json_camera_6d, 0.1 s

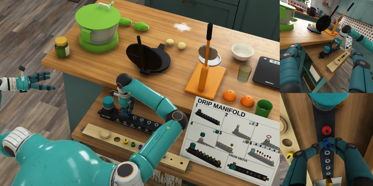R -62 96 2007, 3 63 77, 39 -72 57, 8, tips 0 -13 144, 12 11 145, -12 14 146. L -410 -53 1881, 94 -9 33, 34 41 -85, 126, tips 0 75 145, 12 -74 147, -12 -74 147. Base. Camera 2365, 3 -70 -71
{"right": {"position": [-0.062, 0.096, 2.007], "rotation": [-0.920, -0.287, 0.268, 0.392, -0.720, 0.572], "gripper": 0.008, "thumb": [0.000, -0.013, 0.144], "index": [0.012, 0.011, 0.145], "middle": [-0.012, 0.014, 0.146]}, "left": {"position": [-0.410, -0.053, 1.881], "rotation": [0.061, -0.909, -0.411, 0.336, 0.407, -0.849], "gripper": 0.126, "thumb": [0.000, 0.075, 0.145], "index": [0.012, -0.074, 0.147], "middle": [-0.012, -0.074, 0.147]}, "base": [0.000, 0.000, 0.000]}

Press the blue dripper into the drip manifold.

{"right": {"position": [-0.062, 0.094, 2.005], "rotation": [-0.920, -0.285, 0.270, 0.391, -0.717, 0.578], "gripper": 0.000, "thumb": [0.000, 0.014, 0.129], "index": [0.012, -0.011, 0.135], "middle": [-0.012, -0.011, 0.135]}, "left": {"position": [-0.409, -0.053, 1.880], "rotation": [0.061, -0.909, -0.412, 0.336, 0.407, -0.849], "gripper": 0.126, "thumb": [0.000, 0.075, 0.145], "index": [0.012, -0.074, 0.147], "middle": [-0.012, -0.074, 0.147]}, "base": [0.000, 0.000, 0.000]}
